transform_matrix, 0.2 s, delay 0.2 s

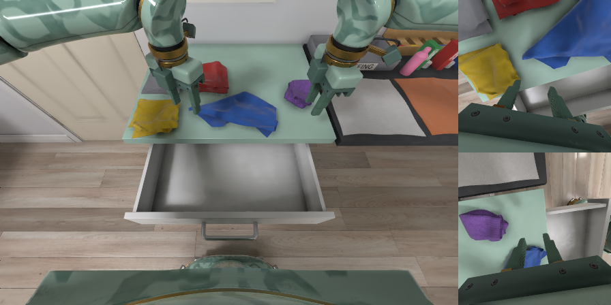R 539 -214 857, 0 -1 -100, -100 -9 0, 34. L 544 109 854, -1 -1 -100, -52 -85 1, 56. Base. Head 0 60. Camera 216 0 1178, 50 0 -87, 0 -100 0
right matrix: 0.091 -0.996 -0.001 0.539 -0.996 -0.091 -0.007 -0.214 0.007 0.001 -1.000 0.857; gripper: 0.034
left matrix: 0.854 -0.520 -0.012 0.544 -0.520 -0.854 -0.008 0.109 -0.006 0.013 -1.000 0.854; gripper: 0.056
base: 0.000 0.000 0.000
head: -0.001 1.052

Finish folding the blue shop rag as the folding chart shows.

right matrix: 0.091 -0.996 -0.001 0.538 -0.996 -0.091 -0.008 -0.214 0.008 0.002 -1.000 0.857
left matrix: 0.936 -0.351 -0.009 0.545 -0.351 -0.936 -0.016 0.063 -0.003 0.018 -1.000 0.823
head: -0.001 1.053
